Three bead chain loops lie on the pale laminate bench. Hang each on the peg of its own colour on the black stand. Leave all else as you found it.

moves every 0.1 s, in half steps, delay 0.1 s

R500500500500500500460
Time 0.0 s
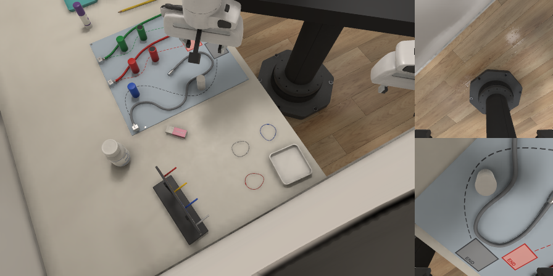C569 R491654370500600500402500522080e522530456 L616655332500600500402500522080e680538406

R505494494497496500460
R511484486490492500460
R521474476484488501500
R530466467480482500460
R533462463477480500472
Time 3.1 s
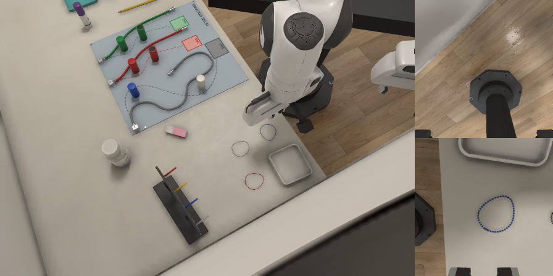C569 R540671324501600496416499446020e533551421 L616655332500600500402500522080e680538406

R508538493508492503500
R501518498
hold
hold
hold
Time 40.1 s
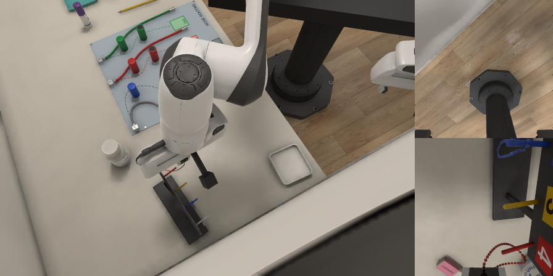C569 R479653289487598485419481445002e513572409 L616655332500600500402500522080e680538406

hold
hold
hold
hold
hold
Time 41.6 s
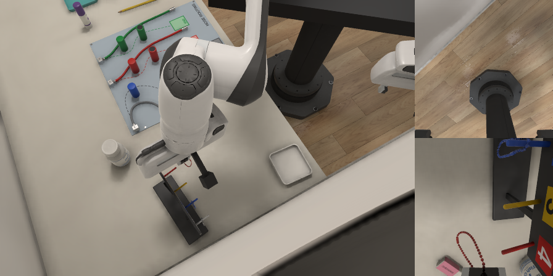C569 R479653289487598485419481445002e513572409 L616655332500600500402500522080e680538406

hold
hold
hold
hold
hold
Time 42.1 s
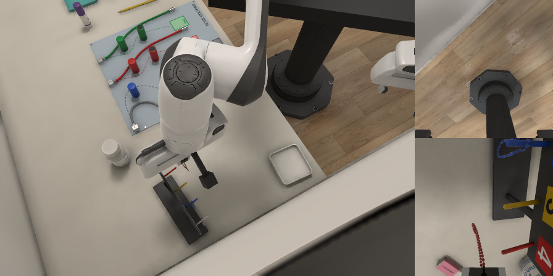C569 R479653289487598485419481445002e513572409 L616655332500600500402500522080e680538406

hold
hold
hold
hold
hold
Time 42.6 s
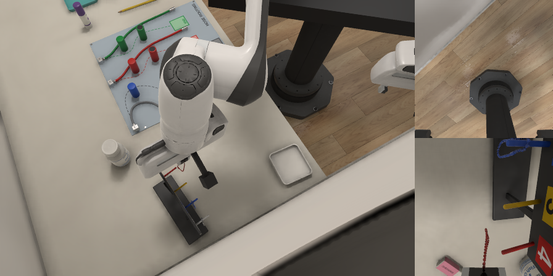C569 R479653289487598485419481445002e513572409 L616655332500600500402500522080e680538406

hold
hold
hold
hold
hold
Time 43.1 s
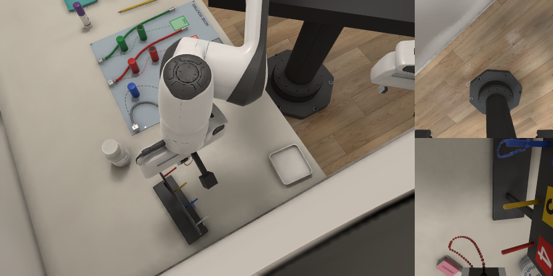C569 R479653289487598485419481445002e513572409 L616655332500600500402500522080e680538406

hold
hold
hold
hold
hold
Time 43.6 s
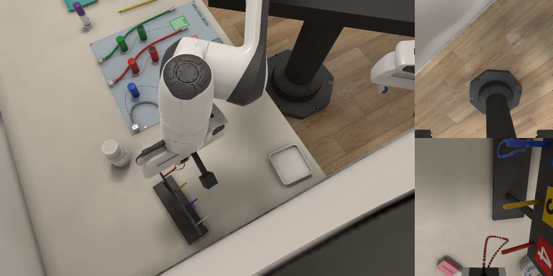C569 R479653289487598485419481445002e513572409 L616655332500600500402500522080e680538406

hold
hold
hold
hold
hold
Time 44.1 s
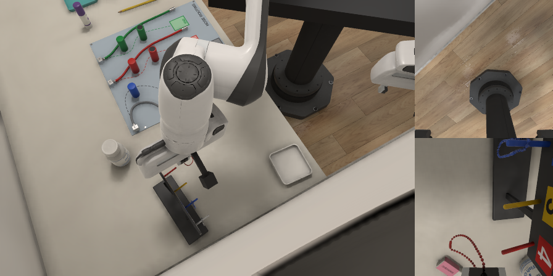C569 R479653289487598485419481445002e513572409 L616655332500600500402500522080e680538406

hold
hold
hold
hold
hold
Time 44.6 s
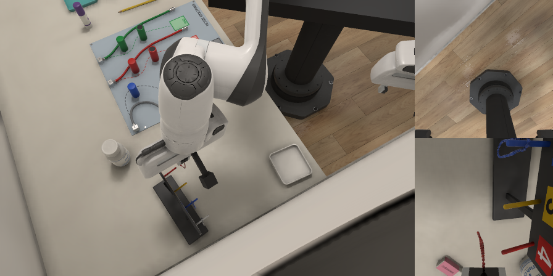C569 R479653289487598485419481445002e513572409 L616655332500600500402500522080e680538406

hold
hold
hold
hold
hold
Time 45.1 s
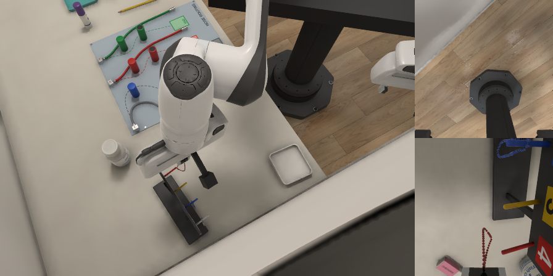C569 R479653289487598485419481445002e513572409 L616655332500600500402500522080e680538406

hold
hold
hold
hold
hold
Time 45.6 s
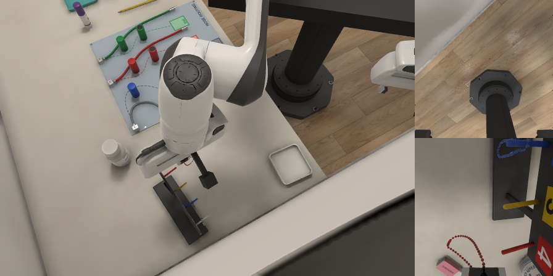C569 R479653289487598485419481445002e513572409 L616655332500600500402500522080e680538406

hold
hold
hold
hold
hold
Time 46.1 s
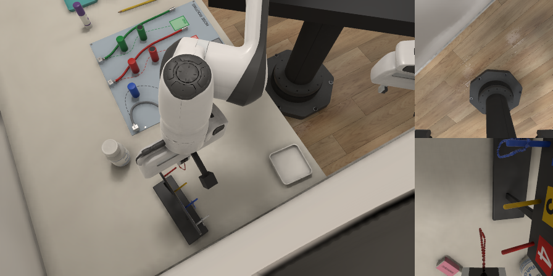C569 R479653289487598485419481445002e513572409 L616655332500600500402500522080e680538406

hold
hold
hold
hold
hold
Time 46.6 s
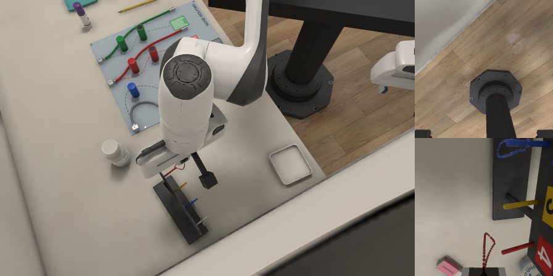C569 R479653289487598485419481445002e513572409 L616655332500600500402500522080e680538406

hold
hold
hold
hold
hold
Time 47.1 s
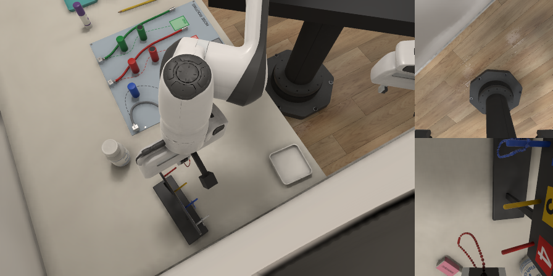C569 R479653289487598485419481445002e513572409 L616655332500600500402500522080e680538406

hold
hold
hold
hold
hold
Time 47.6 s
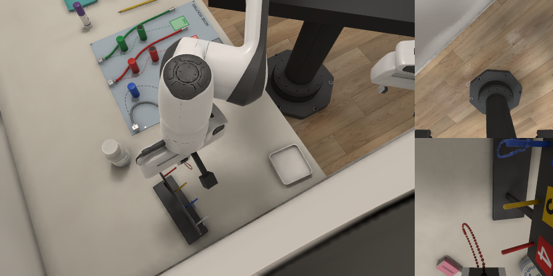C569 R479653289487598485419481445002e513572409 L616655332500600500402500522080e680538406

hold
hold
hold
hold
hold
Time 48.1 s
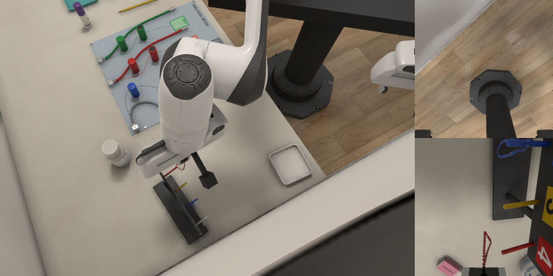C569 R479653289487598485419481445002e513572409 L616655332500600500402500522080e680538406

hold
hold
hold
hold
hold
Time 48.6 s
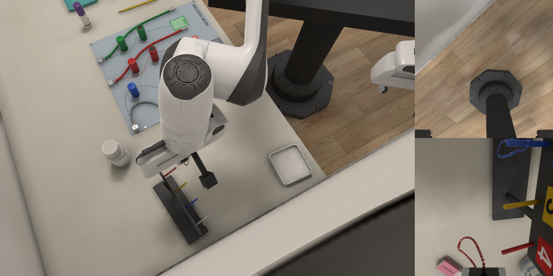C569 R479653289487598485419481445002e513572409 L616655332500600500402500522080e680538406

hold
hold
hold
hold
hold
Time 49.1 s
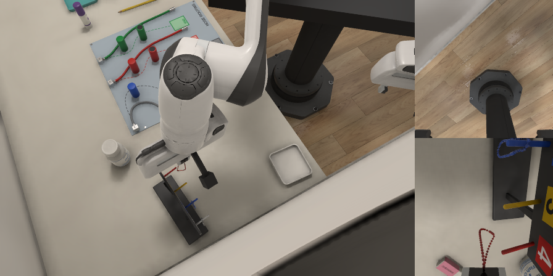C569 R479653289487598485419481445002e513572409 L616655332500600500402500522080e680538406

hold
hold
hold
hold
hold
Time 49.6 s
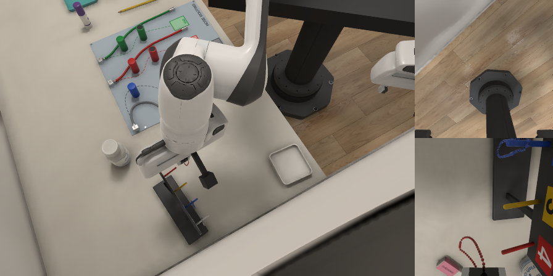C569 R479653289487598485419481445002e513572409 L616655332500600500402500522080e680538406

hold
hold
hold
hold
hold
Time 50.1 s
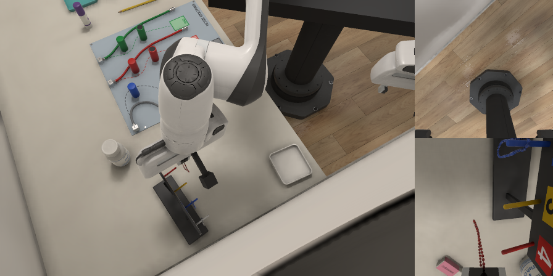C569 R479653289487598485419481445002e513572409 L616655332500600500402500522080e680538406

hold
hold
hold
hold
hold
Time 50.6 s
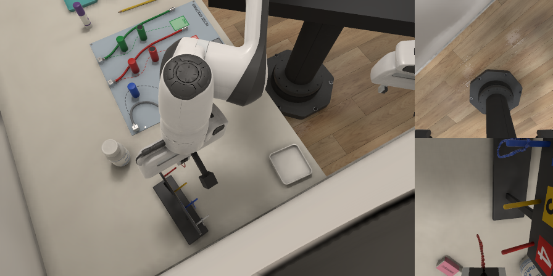C569 R479653289487598485419481445002e513572409 L616655332500600500402500522080e680538406

hold
hold
hold
hold
hold
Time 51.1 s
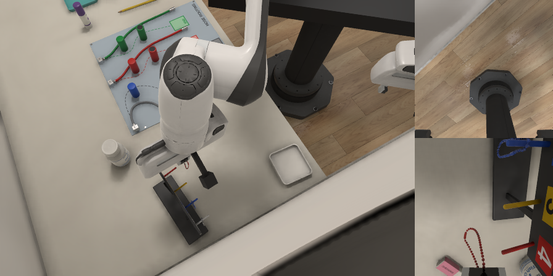C569 R479653289487598485419481445002e513572409 L616655332500600500402500522080e680538406

hold
hold
hold
hold
hold
